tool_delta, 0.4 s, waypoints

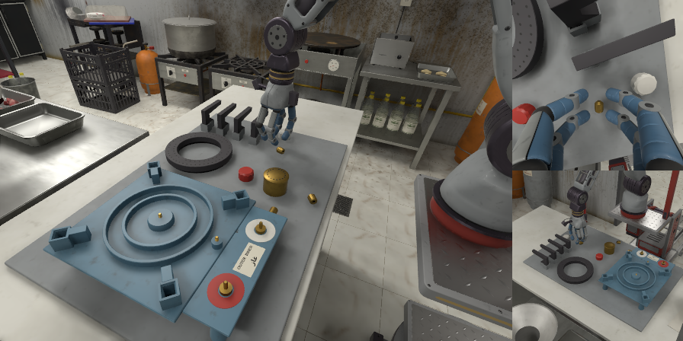R 68 359 653, -1 100 -1, 67 1 74, 24, tips 18 -21 146, 18 20 147, -18 20 147, -18 -20 147. Base. Camera 417, 3 59 80, 100 -4 0

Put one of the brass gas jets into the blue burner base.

R499503530499500500491t500504500i500495500m500495500r500505500 B500500500
